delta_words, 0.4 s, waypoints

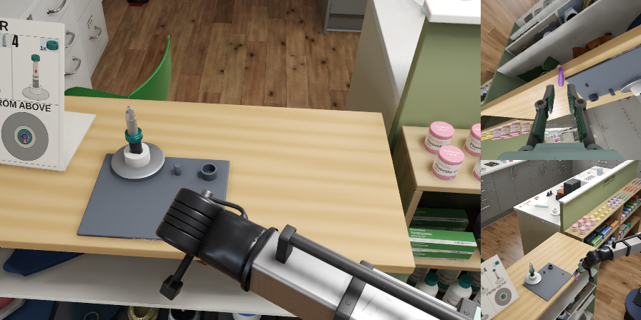R -25 702 514, 13 86 49, -86 -15 49, 23. Camera 762, 1 70 72, 100 -2 0

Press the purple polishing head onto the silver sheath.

R right 5 down 42 away 24 tipnear 1 cw 2 tipleft 2
